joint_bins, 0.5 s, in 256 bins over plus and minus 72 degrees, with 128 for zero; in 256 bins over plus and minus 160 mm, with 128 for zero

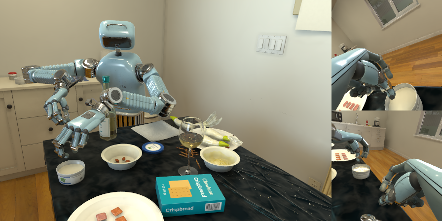R joints 76 68 -55 130 39 -61 100, 587 -28 117, 2 52 -86, 100 4 5, 15, tips 16 74 126, 26 105 127, 7 105 127, -10 63 71, -21 61 62. L joints 70 49 -33 83 42 -56 35, 789 144 104, 16 -13 -98, -97 14 -18, 31, tips 16 -66 126, 25 -113 127, 7 -113 127, -9 -63 71, -21 -60 63. Torso joints 215. Camera 1392 630 513, -91 -24 -33, -27 96 4

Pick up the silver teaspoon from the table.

139 122 116 134 124 101 113 44 128 128 128 128 128 128 128 128 128 128 128 128 128 128 128 128 128 128 128 128 128 128 74 128 128 128 128 128 128 128 128 128 128 128 128 128 128 128 128
